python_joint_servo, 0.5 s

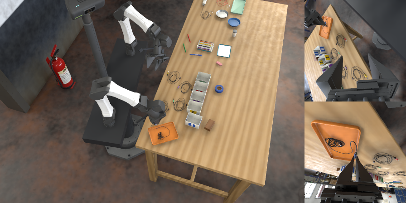R joints 6 -5 133 24 83 -21, 361 -263 62, 45 16 -88, -46 89 -7, 6. L joints 23 -10 123 50 60 77, 267 80 167, 5 -56 -82, -75 52 -40, 75. Camera 541 -1050 1580, -13 52 -84, 98 18 -4
right.servo_j([0.107, -0.087, 2.327, 0.419, 1.456, -0.359])
right.gripper.move(0.006)
left.servo_j([0.398, -0.171, 2.140, 0.864, 1.046, 1.348])
left.gripper.move(0.075)

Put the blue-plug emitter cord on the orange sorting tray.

right.servo_j([0.096, 0.001, 2.357, 0.314, 1.474, -0.344])
right.gripper.move(0.002)
